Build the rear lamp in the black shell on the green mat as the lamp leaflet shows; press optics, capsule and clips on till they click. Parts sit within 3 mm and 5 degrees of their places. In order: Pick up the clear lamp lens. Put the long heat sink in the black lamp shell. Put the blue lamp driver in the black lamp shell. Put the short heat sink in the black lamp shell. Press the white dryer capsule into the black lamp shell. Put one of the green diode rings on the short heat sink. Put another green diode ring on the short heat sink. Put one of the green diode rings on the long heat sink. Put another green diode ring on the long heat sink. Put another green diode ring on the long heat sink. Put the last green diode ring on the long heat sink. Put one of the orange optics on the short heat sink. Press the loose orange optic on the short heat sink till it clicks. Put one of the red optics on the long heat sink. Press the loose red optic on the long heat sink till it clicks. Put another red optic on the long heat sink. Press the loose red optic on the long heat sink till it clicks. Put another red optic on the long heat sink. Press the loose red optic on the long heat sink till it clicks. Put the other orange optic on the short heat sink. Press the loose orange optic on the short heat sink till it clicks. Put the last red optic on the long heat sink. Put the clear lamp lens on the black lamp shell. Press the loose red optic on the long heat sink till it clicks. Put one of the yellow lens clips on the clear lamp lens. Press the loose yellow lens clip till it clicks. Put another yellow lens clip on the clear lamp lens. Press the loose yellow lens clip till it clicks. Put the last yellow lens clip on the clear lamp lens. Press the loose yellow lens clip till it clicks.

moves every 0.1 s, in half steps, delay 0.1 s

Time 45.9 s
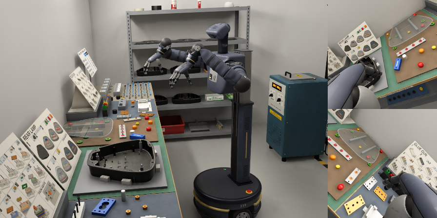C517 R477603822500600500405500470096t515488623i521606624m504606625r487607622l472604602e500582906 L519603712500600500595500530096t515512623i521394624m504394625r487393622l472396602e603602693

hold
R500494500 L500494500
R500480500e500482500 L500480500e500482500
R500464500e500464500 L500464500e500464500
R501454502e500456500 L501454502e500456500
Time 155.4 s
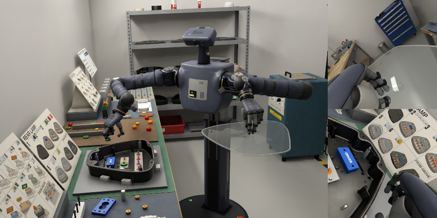C517 R424660662500600500418500442027t516517607i516576608m506543574r490540566l478539559e423607755 L586624574503598482484519597007t516465624i524442625m507443626r490457556l478458551e658596625

R463506601
R465510600
R463512598
R465512594
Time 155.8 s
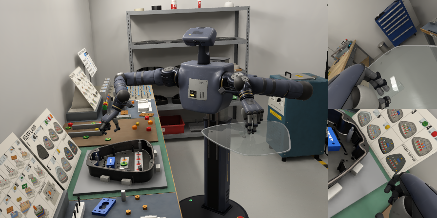C517 R417662680500600500418500442027t516517607i516576608m506543574r490540566l478539559e429603778 L586624574503598482484519597007t516464624i524442625m507443626r490457556l478458551e658596625

R470514584
R474512570
R479510555
R486506536
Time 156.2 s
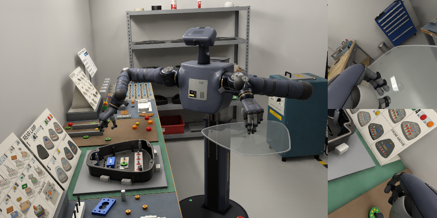C517 R410664698500600500418500442027t516517607i516576608m506543574r490540566l478539559e436599792 L586624574503598482484519597007t516464624i524442625m507443626r490457556l478458551e658596625

R495504515 Lt501481493i498509496m499510495
hold
R500500500
hold
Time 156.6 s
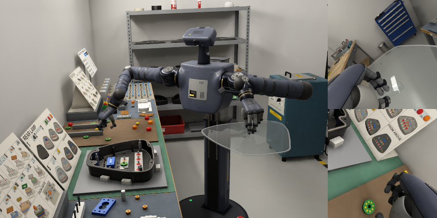C517 R409665700500600500418500442027t516517607i516576608m506543574r490540566l478539559e437598794 L586624574503598482484519597007t516464624i524442625m507443626r490457556l478458551e658596625

R500512500
R499532498
R499550498
R500560500
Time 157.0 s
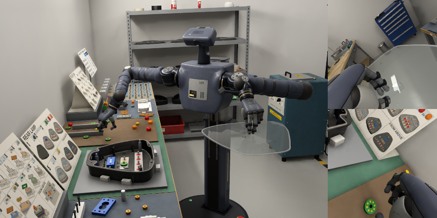C517 R409671700500600500418500442027t516517607i516576608m506543574r490540566l478539559e436599792 L586624574503598482484519597007t516464624i524442625m507443626r490457556l478458551e658596625

R500556500
R498544501
R501528502
hold
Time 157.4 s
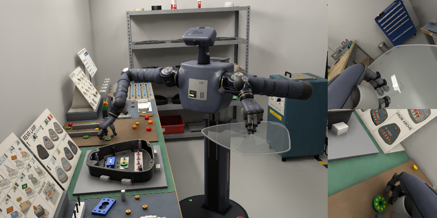C517 R409681700500600500418500442027t516517607i516576608m506543574r490540566l478539559e435602789 L586624574503598482484519597007t516464624i524442625m507443626r490457556l478458551e658596625

hold
hold
Rt501505500i501495500
hold
Ri501495500
